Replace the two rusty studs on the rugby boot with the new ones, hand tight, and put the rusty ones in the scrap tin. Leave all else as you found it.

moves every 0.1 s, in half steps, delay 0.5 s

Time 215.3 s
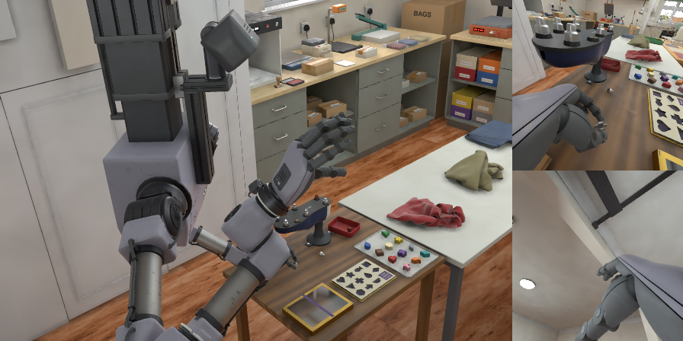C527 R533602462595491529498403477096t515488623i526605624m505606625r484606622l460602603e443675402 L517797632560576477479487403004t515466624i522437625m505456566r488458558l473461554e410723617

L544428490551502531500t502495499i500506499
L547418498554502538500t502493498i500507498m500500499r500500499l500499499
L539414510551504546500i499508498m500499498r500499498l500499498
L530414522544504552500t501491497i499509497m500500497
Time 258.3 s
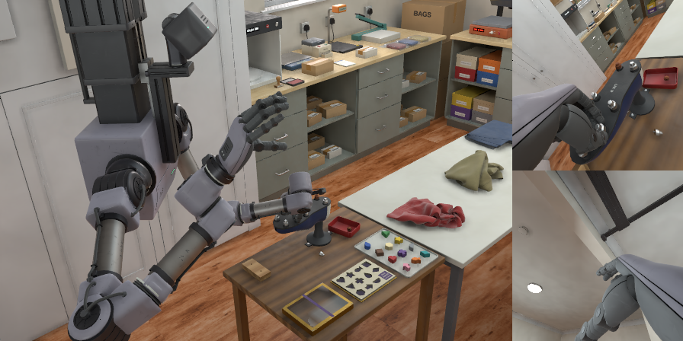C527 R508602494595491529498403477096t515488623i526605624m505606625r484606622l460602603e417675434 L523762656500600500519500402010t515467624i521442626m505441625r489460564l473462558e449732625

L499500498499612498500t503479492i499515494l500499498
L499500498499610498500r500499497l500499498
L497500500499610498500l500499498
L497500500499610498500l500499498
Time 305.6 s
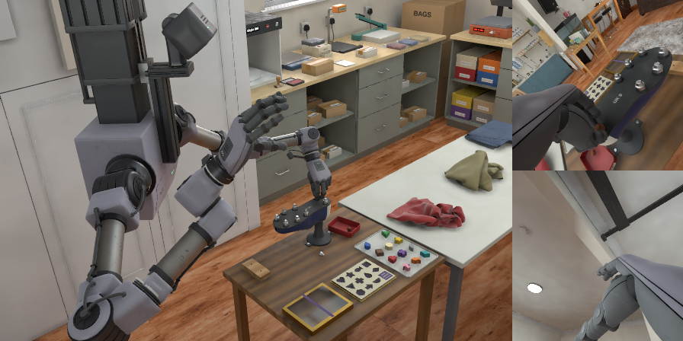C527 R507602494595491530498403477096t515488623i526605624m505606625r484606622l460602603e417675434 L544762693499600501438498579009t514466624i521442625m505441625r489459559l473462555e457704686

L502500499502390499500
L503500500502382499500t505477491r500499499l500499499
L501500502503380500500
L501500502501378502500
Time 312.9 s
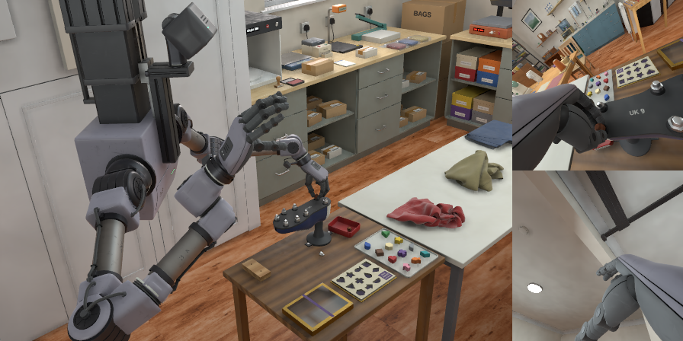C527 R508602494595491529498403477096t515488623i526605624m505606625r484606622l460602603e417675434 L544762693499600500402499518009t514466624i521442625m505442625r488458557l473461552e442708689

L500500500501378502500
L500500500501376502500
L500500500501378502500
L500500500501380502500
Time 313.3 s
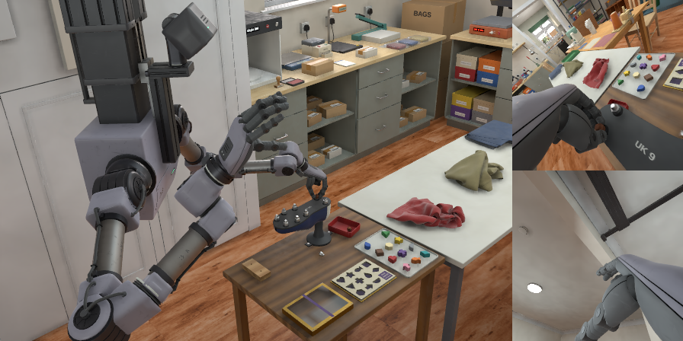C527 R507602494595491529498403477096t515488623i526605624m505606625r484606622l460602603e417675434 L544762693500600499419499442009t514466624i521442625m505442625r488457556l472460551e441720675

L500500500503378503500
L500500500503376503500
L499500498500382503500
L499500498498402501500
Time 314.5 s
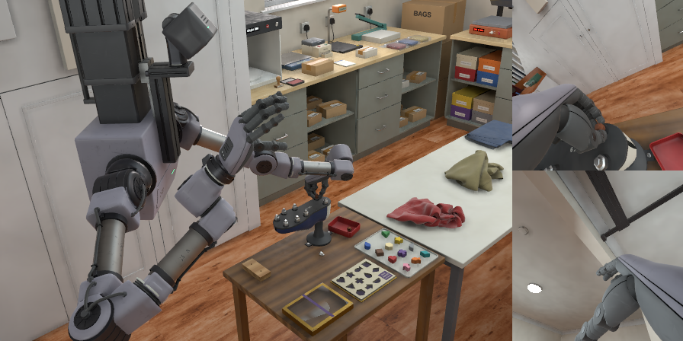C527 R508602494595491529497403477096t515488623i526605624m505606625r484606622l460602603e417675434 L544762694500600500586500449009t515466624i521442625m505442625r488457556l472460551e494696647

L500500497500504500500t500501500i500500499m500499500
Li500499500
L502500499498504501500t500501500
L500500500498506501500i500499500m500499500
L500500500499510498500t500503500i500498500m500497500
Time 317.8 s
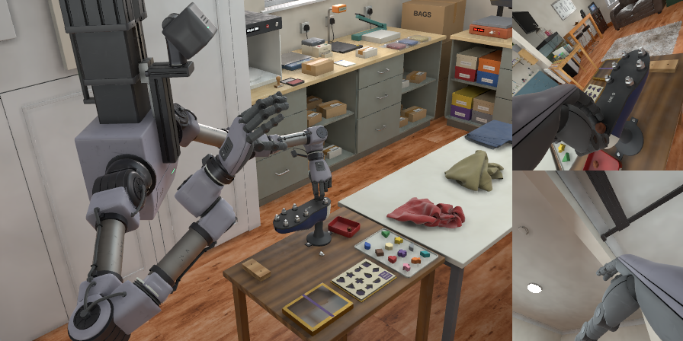C527 R508602494595491529497403477096t515488623i526605624m505606625r484606622l460602603e417675434 L544762693500600500489500599024t516473624i522434626m505434625r489460566l473462559e481695675

Lt499495500i499506500m500505500
Lt500495500i499506500m500505500
Lt500496500i499506500m500505500
Lt500501500i499506500m500505500
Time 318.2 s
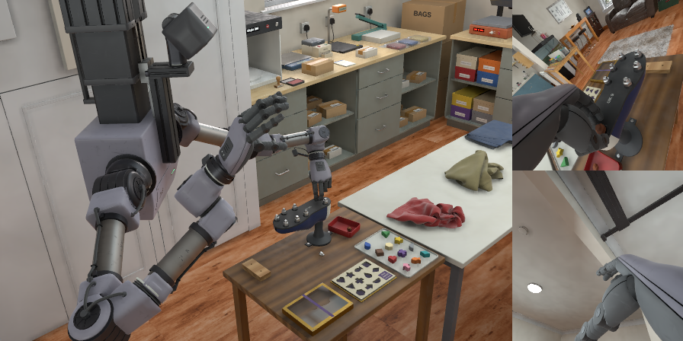C527 R507602494595491529498403477096t515488623i526605624m505606625r484606622l460602603e417675434 L544762693500600500490500599024t515473624i522434626m505434625r489460566l473462559e481694675

Li499507500m500505500
Li500502499m500505500
Lt500496499i500504498m500501499
Lt501488497i499507497m500503498r500500499l500500499
Lt502481495i499510497m500506497r500500497l500500497
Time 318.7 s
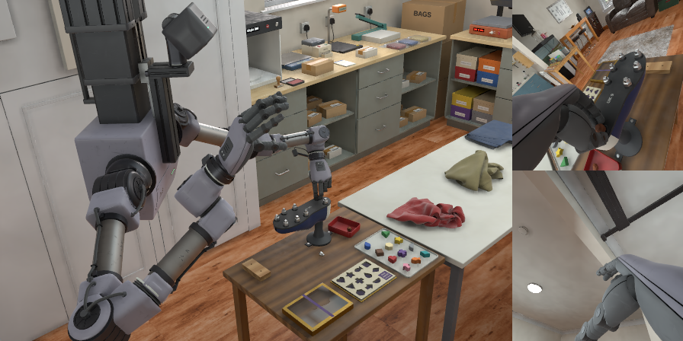C527 R507602494595491529498403477096t515488623i526605624m505606625r484606622l460602603e417675434 L544762693500600500490500599013t515469625i521441626m505441626r489460566l473462559e481694675

L501500502500490500500t502485496i499509497m500506497
L501500502500464500500t501487496r500500497
L501500502500440500500t501486496i499510496r500500497l500500498
L500500503500416500500t501484495i499511496m500507497l500500498
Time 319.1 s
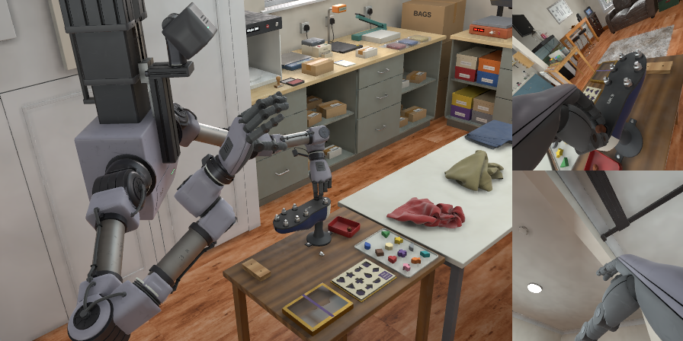C527 R507602494595491529498403477096t515488623i526605624m505606625r484606622l460602603e417675434 L544762693500600500490500599012t515470624i521443626m505443625r489460565l473462559e481694675

L500500503500394500500t502483494i499512495m500508496r500500497l500500498
L500500500502388499500t503482494r500499497l500499498
L499500498500392497500m500509496l500499498
L499500498500394497500r500499498l500499498
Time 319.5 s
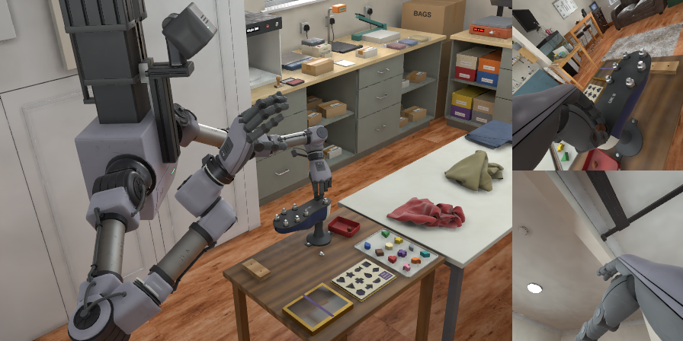C527 R507602494595491530498403477096t515488623i526605624m505606625r484606622l460602603e417675434 L544762693499600500467499595010t514468624i521443626m505443625r489460561l473462556e470700680

L500500500500394497500
L502500499502394499500
L502500499500388500500i499512496r500499499l500499499
L500500500500380500500
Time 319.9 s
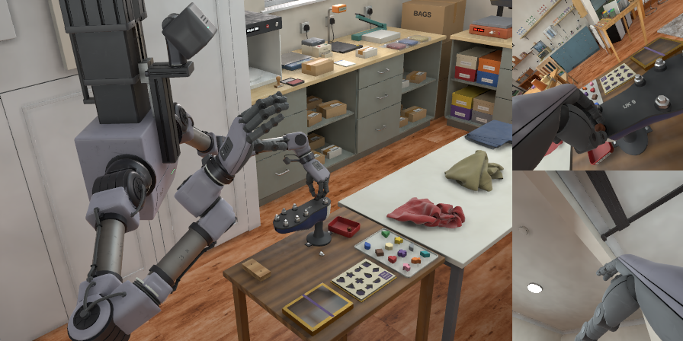C527 R508602494595491530498403477096t515488623i526605624m505606625r484606622l460602603e417675434 L544762693498600501417498555010t514468624i521443626m505442625r488459558l473462554e446706689

L500500500503378500500
L499500498504376502500
L499500498501378502500
L499502498501378502500
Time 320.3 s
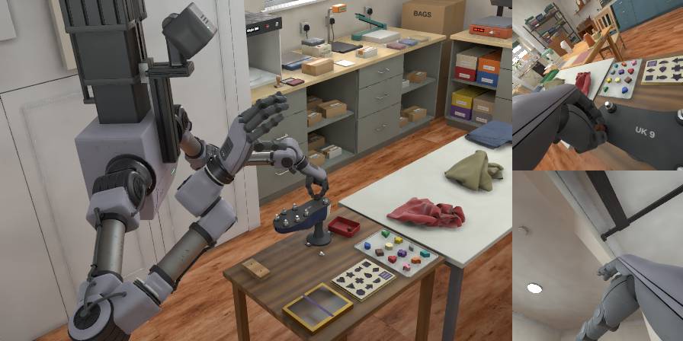C527 R508602494595491529498403477096t515488623i526605624m505606625r484606622l460602603e417675434 L544762693499600499402499483010t513467624i521443626m505442625r488459557l473461552e440716680

L500502497503380503500
L500500497503378503500
L500500497500378503500
L500500497500382503500
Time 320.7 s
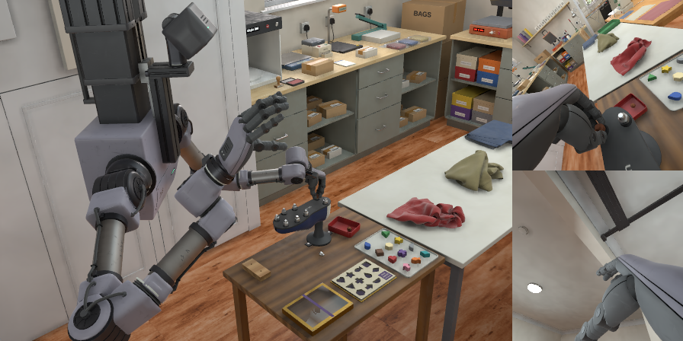C527 R508602494595491529497403477096t515488623i526605624m505606625r484606622l460602603e417675434 L545762694500600499459499409009t514467624i521443626m505443625r488458556l472460551e453724660

L500500497500402503500
L500500497501418502500
L499500496501446502500
Lt505483494i499513495r500499500
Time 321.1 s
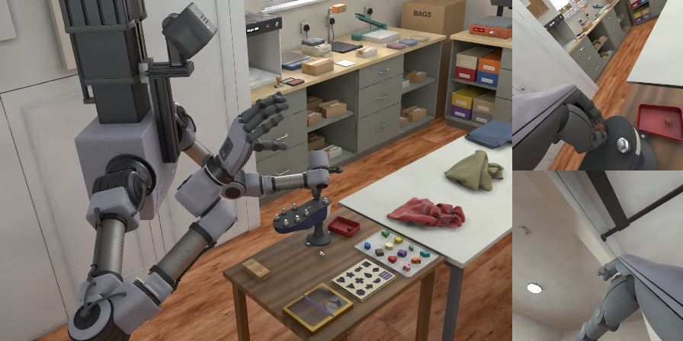C527 R507602494595491529498403477096t515488623i526605624m505606625r484606622l460602603e417675434 L545762694501600500532499405009t514467624i521443626m505443625r488458556l472460551e476715649

hold
hold
Lt503485495i499511496m500507496
L502500496497504500500t501494499i500505499m500503499
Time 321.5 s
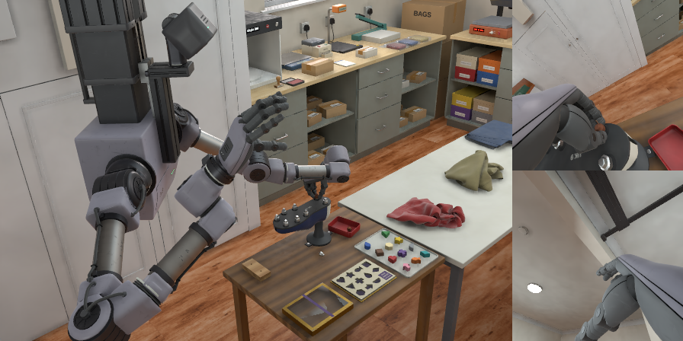C527 R507602494595491529497403477096t515488623i526605624m505606625r484606622l460602603e417675434 L544762694500600500585500448009t514467624i521443626m505443625r488458556l472460551e493697648

Lt499500500i500499500m500499500
L503500497500506500500t499501500
L503500497500506500500m500499500
L500502497500510500500t500501500i500500499
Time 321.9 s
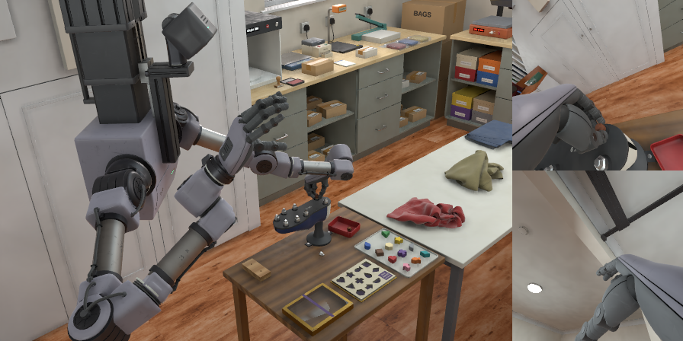C527 R507602494595491529498403477096t515488623i526605624m505606625r484606622l460602603e417675434 L544762694499600500586501450009t516468624i521443626m505443625r488457556l472460551e494696647

L502502499500536500500t500503500i500499499m500498499
L502500499500570500500t500506500i501495499m500493499r500501502l500501502
L500502497499596498500i501492499m500492499r500501505l500501504
L499500498499612498500t500502500r500501505l500501504
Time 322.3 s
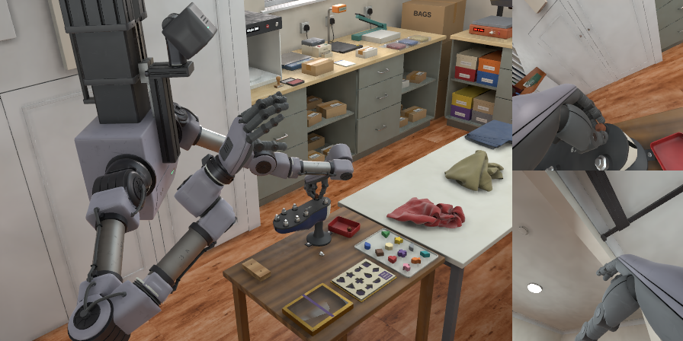C527 R507602494595491529498403477096t515488623i526605624m505606625r484606622l460602603e417675434 L544762694499600500585500447013t515469624i522440627m505441626r488457556l472460551e493697647

L497500500500618500500t500499500i500498500m500498500r500501505l500501505
L497500500500620500500m500501500r500501505l500501504
L500500500500620500500r500501504l500501503
L500500500499618498500i500501500r500501503
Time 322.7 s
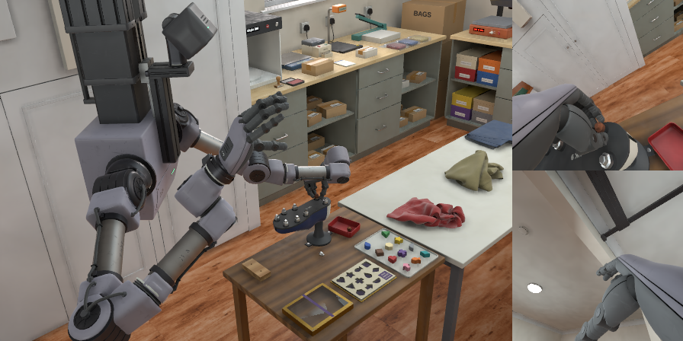C527 R507602494595491529498403477096t515488623i526605624m505606625r484606622l460602603e417675434 L545762693500600499554500416024t515474624i522435625m505435625r488458558l473461553e480712648

L500500500499618498500
L498500501499620498500
L500498500497618497500
L500498500496618498500
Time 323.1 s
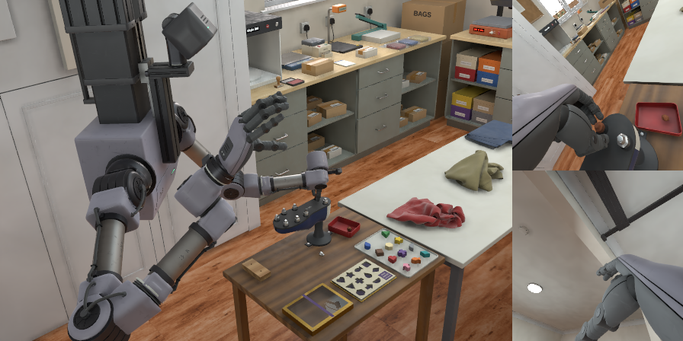C527 R507602494595491530498403477096t515488623i526605624m505606625r484606622l460602603e417675434 L544762693499600500473499404025t515473624i522433625m505433625r489459565l473462559e457724656

L500498503497612500500
L501498504497606500500
L501498504496602498500
L501498504496602498500
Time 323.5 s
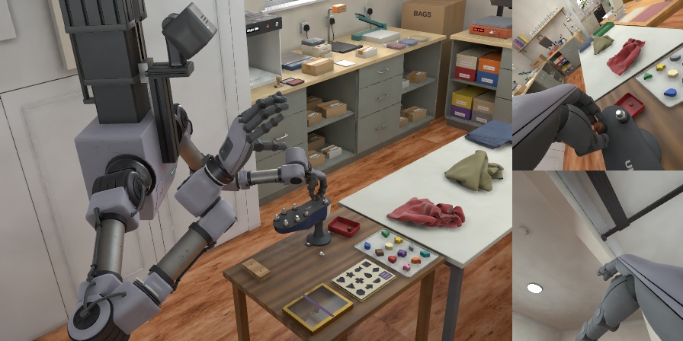C527 R507602494595491530498403477096t515488623i526605624m505606625r484606622l460602603e418675434 L544762693499600501410499457024t515473624i522434625m505433625r489460566l473462559e441719676

L499496506497606500500
L501496504498612501500
L501496502497608500500
L503496497496592501500
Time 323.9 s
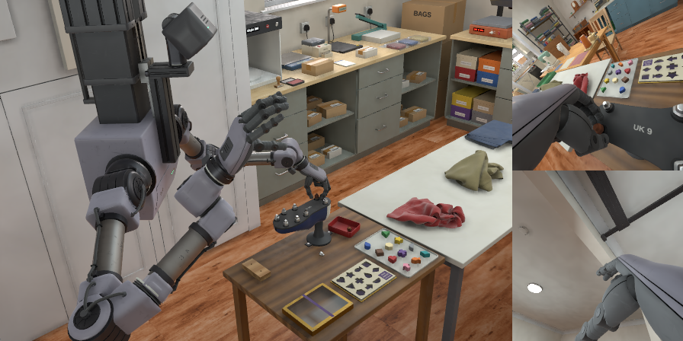C527 R507602494595491529498403477096t515488623i526605624m505606625r484606622l460602603e417675434 L544762693499600501406498533024t515473624i522434625m505433625r489460566l473462559e443708689

L500498497497574503500m500499501
L499498496498548504500
L499496496500520503500
hold
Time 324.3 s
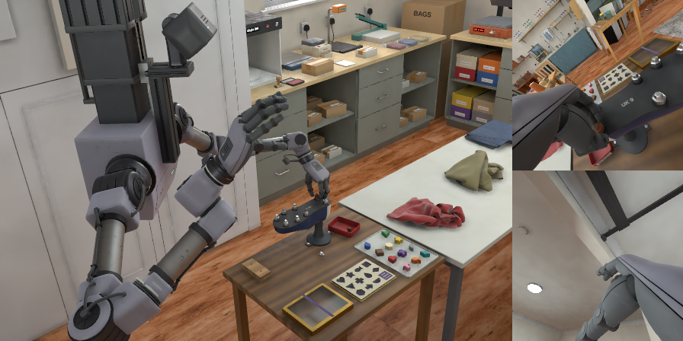C527 R508602494595491529497403477096t515488623i526605624m505606625r484606622l460602603e417675434 L544762694500600501455499589024t515473624i522434625m505435624r489460566l473462559e464702683

hold
hold
hold
hold
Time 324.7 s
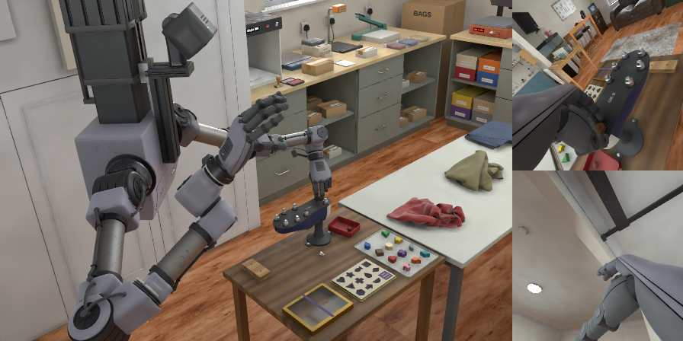C527 R508602494595491529497403477096t515488623i526605624m505606625r484606622l460602603e417675434 L544762693500600500489500599024t515473624i522434625m505433625r489460566l473462559e481694675

hold
L502500499
hold
hold
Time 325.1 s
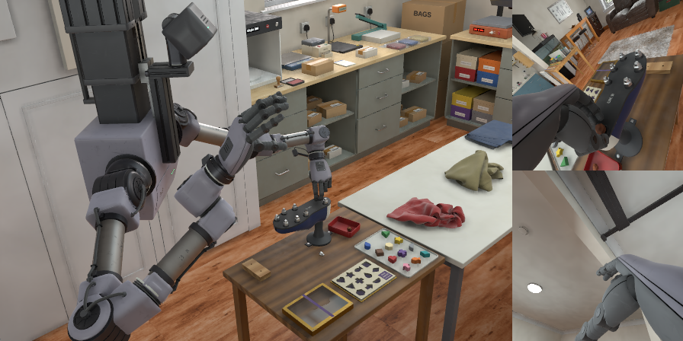C527 R507602494595491529498403477096t515488623i526605624m505606625r484606622l460602603e417675434 L544762693499600500489500599024t515473624i522434625m505433625r489460566l473462559e481694675

hold
L500494500t500501500i500498500m500499500
L500488500
L500482500i500499500
L498480501t500501500
L498480501
L500482500
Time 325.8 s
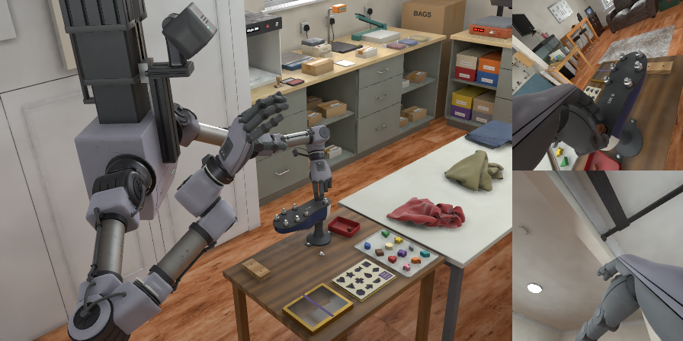C527 R507602494595491529498403477096t515488623i526605624m505606625r484606622l460602603e417675434 L544762693499600500489500599024t515473624i522434625m505433625r489460566l473462559e481694675

hold
hold
hold
L500500500
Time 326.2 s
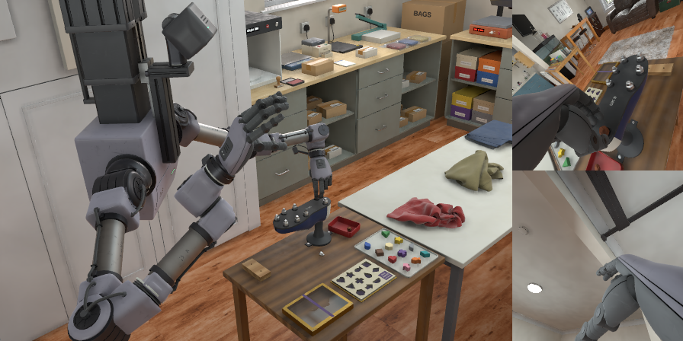C527 R507602494595491529498403477096t515488623i526605624m505606625r484606622l460602603e417675434 L544757693499600500489500599027t515474624i522432625m505433625r489460566l473462559e478695677

hold
hold
L498506501500502500500
L498512504
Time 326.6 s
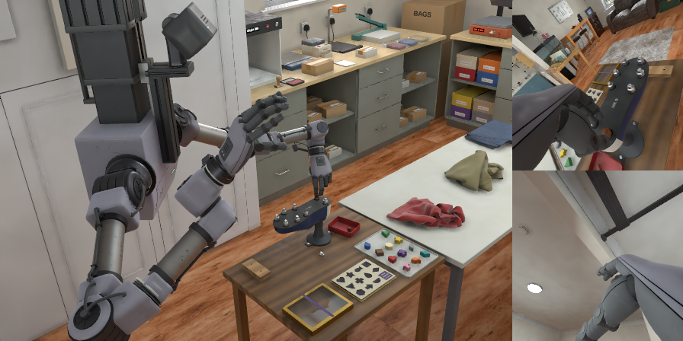C527 R507602494595491529498403477096t515488623i526605624m505606625r484606622l460602603e417675434 L544756693499600500489500599027t515474624i522432625m505433625r489460566l473462559e478695677

L498516501
L500518500
L500518500
L500512500
L500508500
L500506500
hold
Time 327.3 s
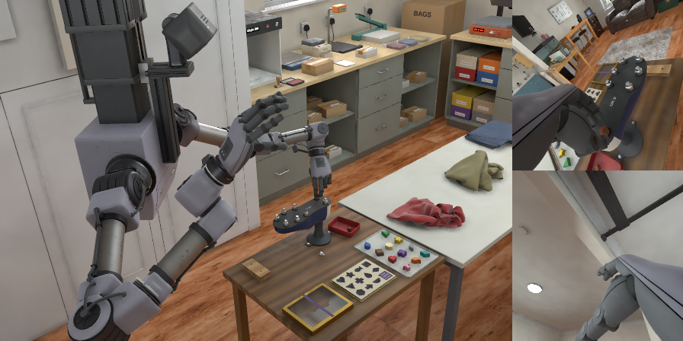C527 R508602494595491529498403477096t515488623i526605624m505606625r484606622l460602603e417675434 L544759693499600500490500599027t515474624i522432625m505433625r489460566l473462559e480695676

hold
hold
Lt500497500i500504500m500504500
Lt500495500i500505500m500505500
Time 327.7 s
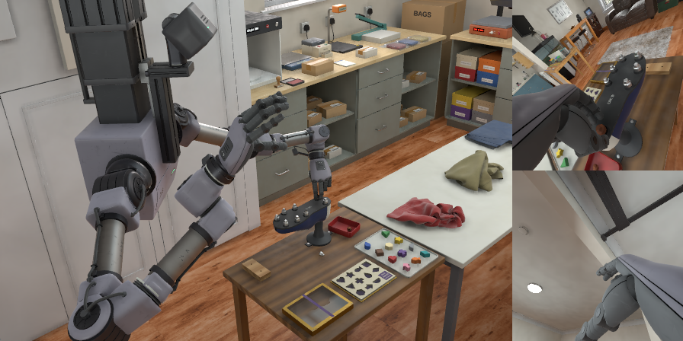C527 R507602494595491529498403477096t515488623i526605624m505606625r484606622l460602603e417675434 L544761693499600500490500599027t515474624i522432625m505433625r489460566l473462559e481694675

Li499505500m500505500
Lt500496500i499505500m500506500
Lt500496500i499505500m500505500
Lt500501500i499506500m500506500
Lt500501500i499506500m500503500
Lt500498499i500501499m500502499
